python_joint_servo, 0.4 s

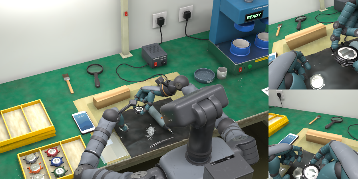R joints 56 25 -33 84 64 -70 37, 563 -35 96, -10 62 -78, 99 17 1, 28, tips 17 14 124, 16 68 125, 6 45 65, -10 42 58, -22 41 53. L joints 59 29 -54 89 47 -65 57, 566 35 24, 1 -42 -91, -100 0 -1, 30, tips 16 -16 107, 16 -78 107, 6 -44 74, -10 -40 66, -21 -39 60. Torso joints 568. Camera -718 567 1337, 71 -32 -63, -42 -91 0
right.servo_j([0.976, 0.439, -0.582, 1.469, 1.114, -1.228, 0.637])
right.gripper.move(0.028)
right.move_thumb(0.017, 0.014, 0.124)
right.move_index(0.016, 0.068, 0.125)
right.move_middle(0.006, 0.045, 0.065)
right.move_ring(-0.010, 0.042, 0.058)
right.move_little(-0.022, 0.041, 0.053)
left.servo_j([1.026, 0.499, -0.948, 1.554, 0.818, -1.128, 0.992])
left.gripper.move(0.030)
left.move_thumb(0.016, -0.016, 0.107)
left.move_index(0.016, -0.078, 0.107)
left.move_middle(0.006, -0.044, 0.074)
left.move_ring(-0.010, -0.040, 0.066)
left.move_little(-0.021, -0.039, 0.060)
torso.move(0.568)

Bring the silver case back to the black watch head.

right.gripper.move(0.013)
right.move_thumb(0.017, 0.020, 0.124)
right.move_index(0.016, 0.061, 0.124)
right.move_middle(0.007, 0.045, 0.064)
right.move_ring(-0.010, 0.042, 0.057)
right.move_little(-0.021, 0.041, 0.053)
left.servo_j([1.016, 0.485, -0.956, 1.539, 0.802, -1.114, 0.995])
